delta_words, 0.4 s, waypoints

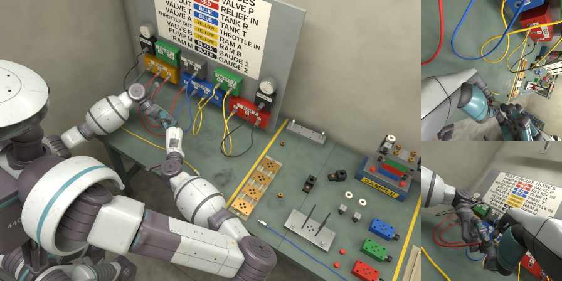R -130 1137 867, 5 71 70, 6 -70 71, 14, tips 25 34 133, 26 79 135, 9 55 82. L -148 1150 876, 40 -6 -91, -48 -86 -16, 1, tips 21 -42 153, 24 -72 155, 9 -56 79. Base. Camera 2067, 1 80 59, 100 -2 0

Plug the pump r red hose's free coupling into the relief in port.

R right 61 up 70 near 62 tipnear 3 cw 4 tipleft 1 open 6t499497500i499506500m500499511 L up 6 tipaway 1 ccw 2 close 1t502478492i504523490m500500500 B500500500
